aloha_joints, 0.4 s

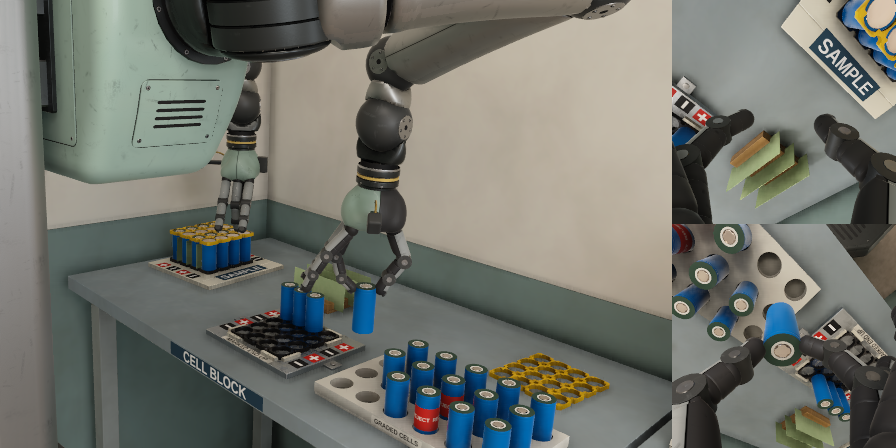R joints 102 32 -118 128 -64 -5 49, 383 -121 180, 0 6 -100, -68 73 4, 25, tips 0 -24 144, 23 85 142, 0 19 146, -23 85 143. L joints 101 48 -123 92 -65 6 -9, 547 345 157, 0 0 -100, 78 62 0, 47, tips 0 34 145, 23 -100 132, 0 -32 147, -23 -100 132. Torso joints 888. Base. Camera -371 -715 511, 73 64 -25, 67 -74 5
[1.763, 0.843, -2.151, 1.598, -1.128, 0.110, -0.152, 0.38, 0.000, 0.034, 0.145, 0.023, -0.100, 0.132, 0.000, -0.032, 0.147, -0.023, -0.100, 0.132, 1.780, 0.565, -2.051, 2.237, -1.114, -0.087, 0.854, 0.20, 0.000, -0.024, 0.144, 0.023, 0.085, 0.142, 0.000, 0.019, 0.146, -0.023, 0.085, 0.143, 0.888, 0.000, 0.000, 0.000]

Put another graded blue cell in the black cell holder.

[1.769, 0.847, -2.149, 1.605, -1.132, 0.110, -0.150, 0.37, 0.000, 0.033, 0.145, 0.023, -0.103, 0.129, 0.000, -0.031, 0.147, -0.023, -0.103, 0.129, 1.752, 0.383, -1.994, 2.032, -1.045, -0.068, 0.721, 0.08, 0.000, 0.001, 0.134, 0.023, 0.080, 0.145, 0.000, -0.017, 0.127, -0.023, 0.089, 0.140, 0.885, 0.000, 0.000, 0.000]
